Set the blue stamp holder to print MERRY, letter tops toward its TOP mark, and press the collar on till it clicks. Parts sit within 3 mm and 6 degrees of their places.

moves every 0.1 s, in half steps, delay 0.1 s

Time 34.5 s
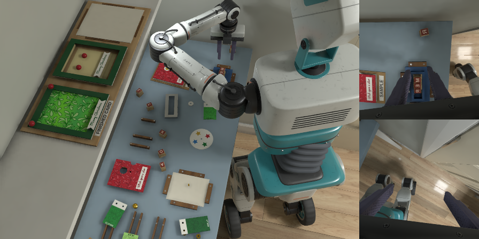C559 R632764487500600500599500515128e698694452 L533810513500600500600500497042e476741469

L540512588e572504552
L527524561502500500500e552508534
L514524535e528508517
L504514514
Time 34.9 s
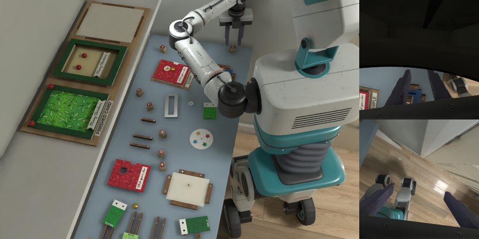C559 R632764487500600500599500516128e698694452 L541813530500600499600500501042e488742477

L500502504
hold
hold
L500524500500504500500
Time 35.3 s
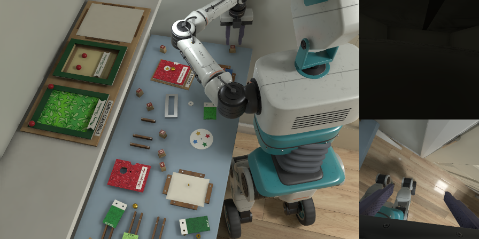C559 R632764487500600500599500516128e698695452 L541814531500600500600500501042e488742477

L500544500500508500500
L500546500
L500536502
L500526500
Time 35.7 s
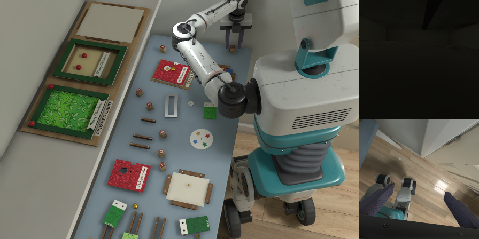C559 R632764487500600500599500516128e698695452 L541822531500600500600500497042e489747477

L500516500
hold
hold
L500500500500500500460
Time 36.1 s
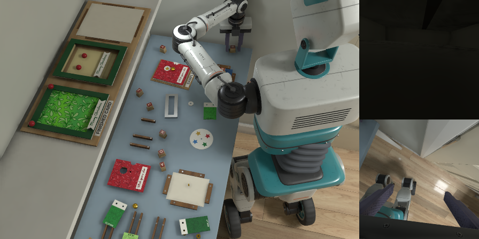C559 R632764487500600500599500516128e698695452 L541825531500600500600500497042e489748477

L500500500500500500460
L500500500500500500460
L500500500500500500466
hold
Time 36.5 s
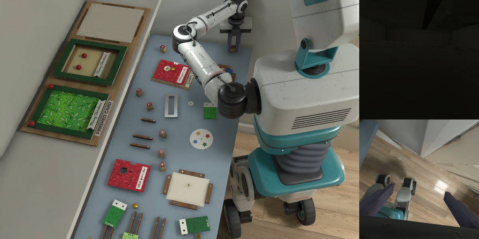C559 R632764487500600500599500516128e698695452 L541825531500600500600500497021e489748477

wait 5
L500476500
L498454496
L494444485
L488448467e472470483
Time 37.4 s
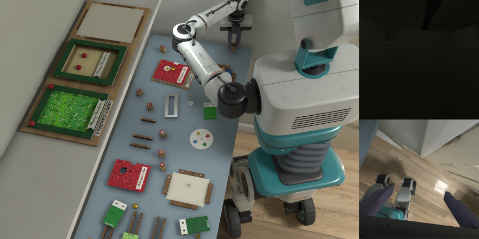C559 R632764487500600500599500516128e698695452 L540819530500600501600500497021e487744476

L477456436e450474467
L466468407498502498500e430482449
L458484390498508498500e423490436
L457496386498516500500e428498431
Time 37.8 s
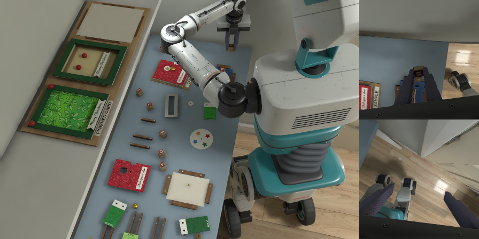C559 R632764487500600500599500516128e699694452 L535810514500600501600500496021e472740466

L457502386496522500500e436502429
L460502392496524500500e444500428
L468502411498520500500
L477504436498514500500
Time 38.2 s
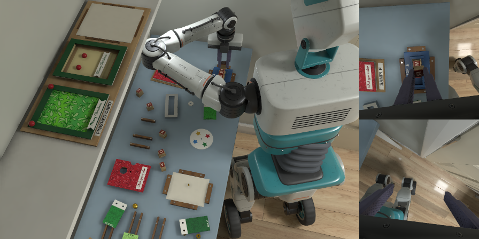C559 R632764487500600500599500515128e698695452 L526810490501600501598500480021e459740450

L488516467
L497528490
L500522500
hold
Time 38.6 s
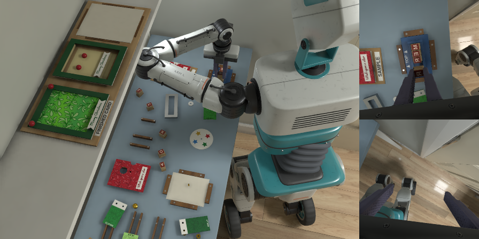C559 R632764487500600500599500515128e698695452 L523814484500600500597500476021e458742447

hold
hold
L498504500
L496508500500502500500
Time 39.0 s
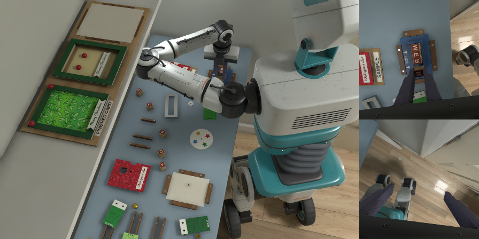C559 R632764487500600500599500516128e698695452 L523814484500600500597500476021e458742447

L498516500
L500524500
L500524500
L500522500
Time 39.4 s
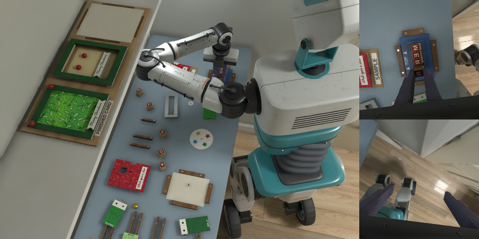C559 R632764487500600500599500516128e698695452 L523819484500600500597500475021e458744447

L500518500
L500516500
L500512504
L501510506
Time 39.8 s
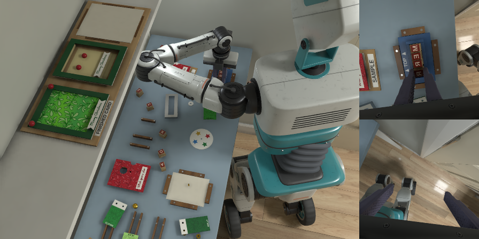C559 R632764487500600500599500516128e698695452 L523822485500600500597500475021e458746447

L503510506
L503508506
hold
hold
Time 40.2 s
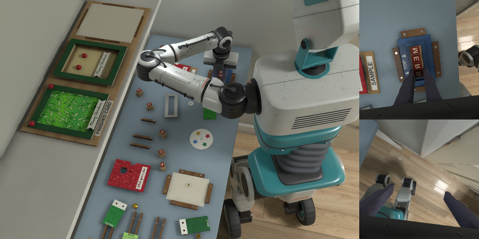C559 R632764487500600500599500516128e698695452 L523824486500600500597500475021e458747448

hold
L500502500500500500513
hold
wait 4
L500488500500500500508
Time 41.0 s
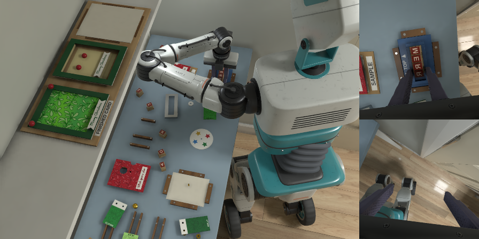C559 R632764487500600500599500516128e698695452 L523824486500600500597500475034e458747448

L500464500
L492448505
L481448514500502500500e497474492
Re500498498 L460458535500506500500e493476487
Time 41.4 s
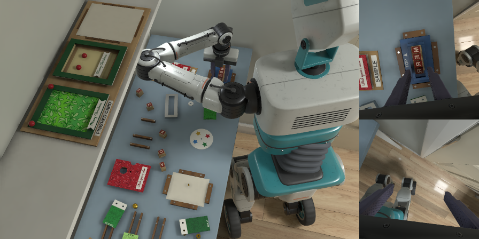C559 R632764487500600500599500516128e698694452 L522816486500600500597500475042e458743447

L434470558500510500500
L413482572498512500500
L404492579500516500500
L400500581502518502500
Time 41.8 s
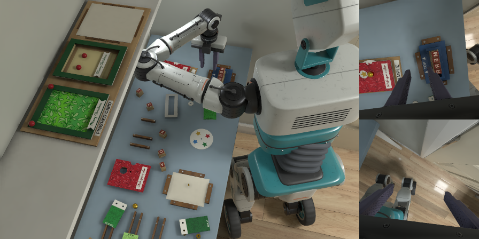C559 R632764487500600500599500516128e698694452 L507810500501600499594499467042e456741444

L399500584502518502500
L401502585500518502500
L401502585500516502500e522498540
L403502583502512502500e527496543
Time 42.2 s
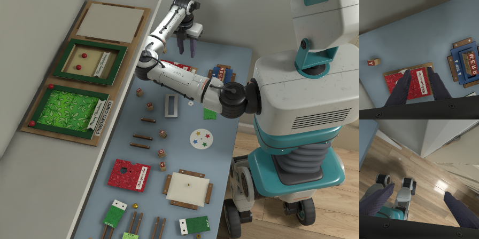C559 R632764487500600500599500516128e698694452 L485810518501600499589498455042e459742449

L404504581e534502549
L419512569502502504500e540504556
L441524551
L465524532
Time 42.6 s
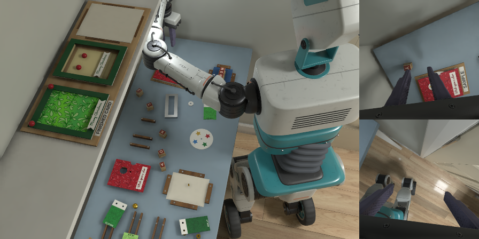C559 R632765487500600500599500515128e698695451 L466812534501600499587499451042e467743460

L485516514
hold
hold
hold
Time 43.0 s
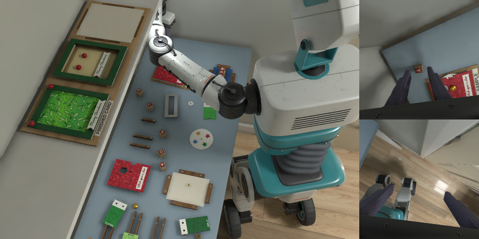C559 R632764487500600500599500516128e698695451 L463814537500600500587500451042e469744462

L498522502
L496542502
L498546502
L500538500
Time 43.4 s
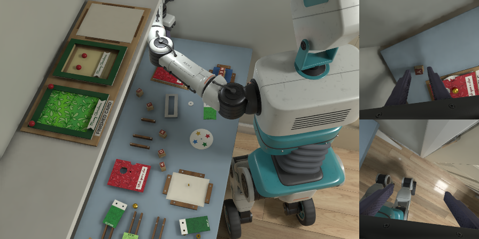C559 R632764487500600500599500516128e698695451 L462820537500600500587500451042e469747463

L500524500
L500514500
L500506500
hold
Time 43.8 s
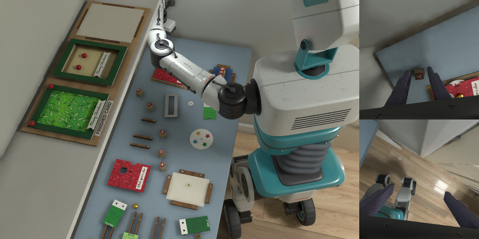C559 R632764487500600500599500516128e698695451 L462825537500600500587500451042e470749463

hold
L500500500500500500460
L500500500500500500460
L500500500500500500460
hold
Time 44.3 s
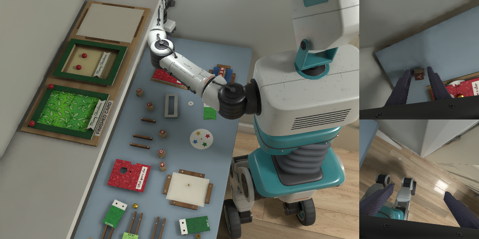C559 R632764487500600500599500516128e698695451 L462825537500600500587500451023e469749463

L500500500500500500477
hold
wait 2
L500476500
L502452498
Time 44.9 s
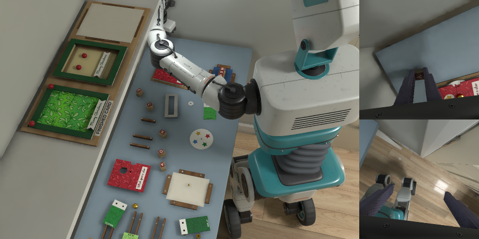C559 R632764487500600500599500516128e698695451 L462823537500600500587500451021e469748462

L513442487
L529446473
L553458452500504500500e463474454
L573472434498514498500e462478448
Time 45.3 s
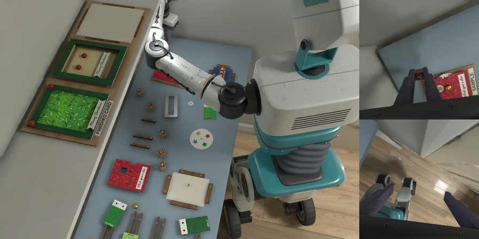C559 R632764487500600500599500516128e698694452 L469812531499600501586501450021e463743455

L571486432498538498500
L562498441498564498500
L555500450498576498500
L549502454498578498500
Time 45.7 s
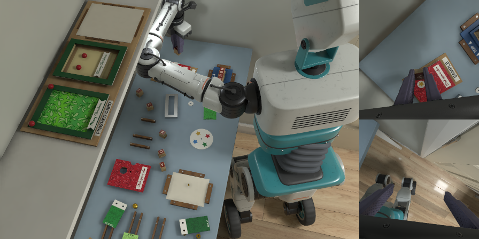C559 R632764487500600500599500516128e698694452 L483810518499600501558501419021e457742446

L544502457498578498500
L542502461498578500500e492498485
L540500463498576500500e495492489
L538500464498576500500
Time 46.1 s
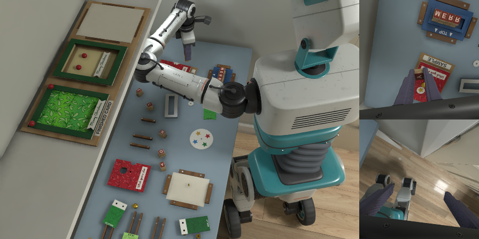C559 R632764487500600500599500516128e698694452 L492810509499600500502500400021e456741443

L538500464500576498500
L538500466500576498500
L538500466498578500500
L538500464498578500500
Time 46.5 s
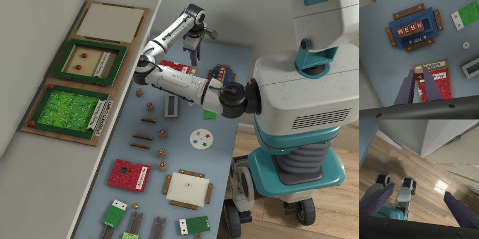C559 R632764487500600500599500516128e698694452 L501810501499600500446500416021e455742441

L538500464500576498500e500494496
L538500464500576498500
L540500461500578500500
L544500459500578500500
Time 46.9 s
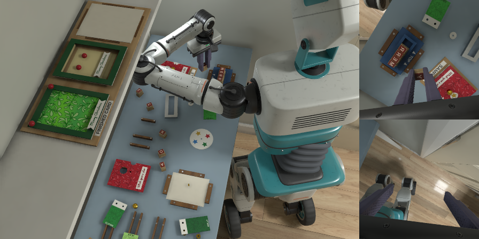C559 R632764487500600500599500516128e698694452 L509810492500600501408500461021e455742441

L546500457498576500500
L548500457498572500500
L544500461498558498500
L535502468500544498500e507496511
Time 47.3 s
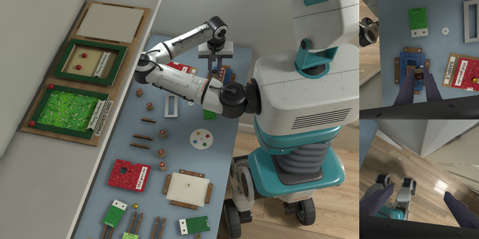C559 R632764487500600500599500515128e698694452 L519810483500600500401500514021e456742443

L520514480500524500500e503496506
L507526493
L502520500
L498506502500500498500
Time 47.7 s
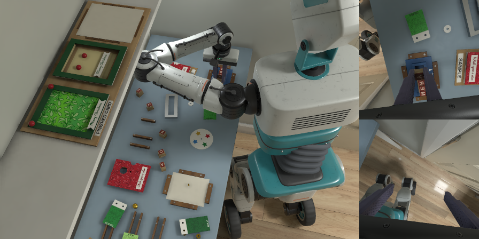C559 R632764487500600500599500516128e698695451 L522814480500600500403500524021e456743444

hold
L500500500
hold
L500504500
L500508502
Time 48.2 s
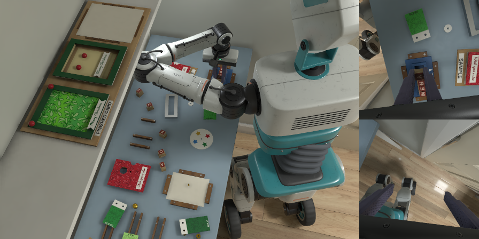C559 R632764487500600500599500516128e698695451 L522814480500600500403500525021e456743444

L500516502
L500524500
L500526500
L500522502
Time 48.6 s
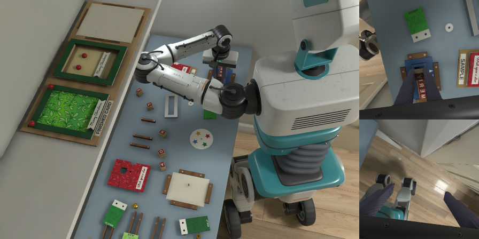C559 R632764487500600500599500516128e698695451 L522818481500600500403500525021e456745444

L500518502
L500516500
L500516500
L500516500
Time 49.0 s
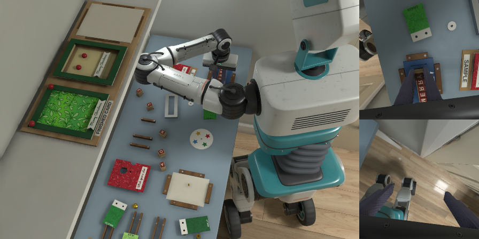C559 R632764487500600500599500516128e698695451 L522822481500600500403500525021e456747445

L500510500
hold
hold
L500504500500500500513
hold
